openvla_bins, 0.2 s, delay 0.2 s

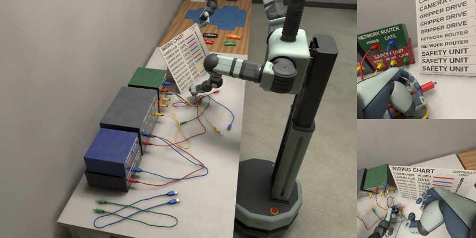R 141 -523 1713, -7 95 -30, -55 21 81, 15, tips 14 20 91, 14 59 91, 5 36 62, -8 34 56. L 96 -157 1782, -4 27 96, 100 -7 7, 0, tips 14 -29 90, 17 -44 92, 6 -37 55, -8 -34 50. Base. Camera 1867, -1 -76 -65

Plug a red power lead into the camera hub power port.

128 128 128 128 128 128 47 128 128 128 128 128 128 128 128 128 128 128 128 128 128 128 128 128 128 0 129 127 128 128 128 128 128 128 128 128 128 128 128 128 128
